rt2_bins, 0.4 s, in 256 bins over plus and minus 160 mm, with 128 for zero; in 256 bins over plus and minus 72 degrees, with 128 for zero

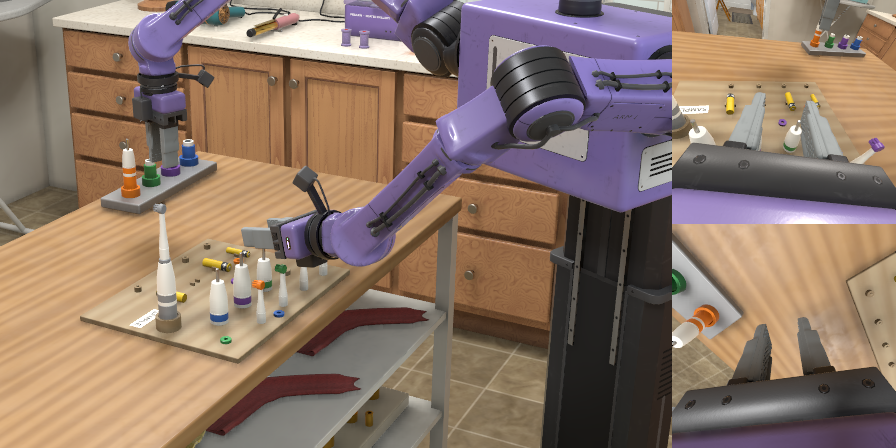R 409 -605 133, -1 0 -100, -4 100 0, 32. L 453 -233 122, 14 -96 -25, -99 -15 -1, 42. Base. Camera 1300 1019 742, -57 -73 -37, -79 62 0

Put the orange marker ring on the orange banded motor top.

0 127 198 108 128 127 152 168 128 128 128 128 128 128 142 128 128 128
